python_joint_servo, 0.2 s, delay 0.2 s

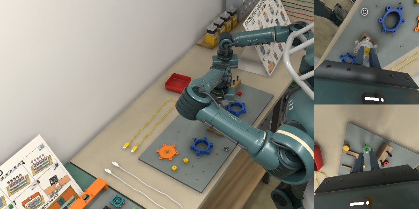R joints 90 36 -96 74 -88 84 -92, 560 -226 55, 0 0 -100, -76 -65 0, 18. L joints 118 17 -116 103 -66 69 20, 410 35 119, 0 0 -100, 82 57 0, 16. Torso joints 379. Base. Camera -209 940 1193, 54 -50 -68, -74 -66 -10
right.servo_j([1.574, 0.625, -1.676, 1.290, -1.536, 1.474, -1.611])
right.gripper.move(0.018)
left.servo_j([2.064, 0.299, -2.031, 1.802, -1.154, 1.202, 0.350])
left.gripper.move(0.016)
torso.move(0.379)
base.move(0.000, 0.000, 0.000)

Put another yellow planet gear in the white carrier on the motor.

left.servo_j([2.044, 0.290, -2.045, 1.805, -1.175, 1.179, 0.371])
left.gripper.move(0.000)
